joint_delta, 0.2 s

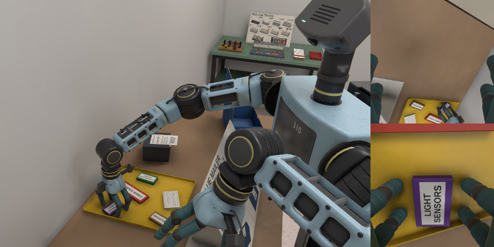R joints 75 21 -101 49 90 -68 -105, 587 -196 18, 0 0 -100, -70 72 0, 59, tips 19 -38 131, 19 38 131, -19 38 131, -19 -38 131. L joints 128 77 -104 138 -85 89 60, 390 249 330, 35 0 -94, 94 0 35, 112, tips 18 66 131, 19 -65 131, -19 -66 131, -19 66 131. Torso joints 740. Base. Camera 471 618 795, -12 -86 -49, -99 12 4

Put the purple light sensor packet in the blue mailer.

R498498499496499502499490t500505500i500495500m500495500r500505500 L499498500498500499500500t500500500i500500500m500500500r500500500 B500500500
